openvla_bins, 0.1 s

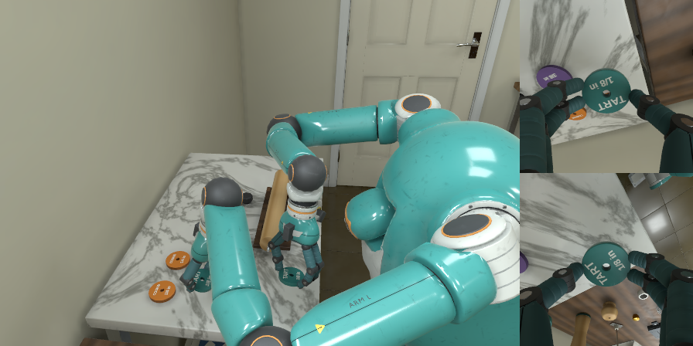R 69 214 860, -9 91 40, 76 33 -57, 49, tips 0 -34 145, 12 32 146, -12 31 146. L -122 221 853, -24 76 60, -58 39 -72, 49, tips 0 34 145, 12 -33 146, -12 -32 146. Base. Camera 721, -3 -86 -51

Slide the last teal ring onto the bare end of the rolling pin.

127 121 123 123 125 133 69 128 128 128 128 128 128 128 128 128 128 128 128 128 128 128 69 128 128 128 128 128 128 128 128 128 128 128 128
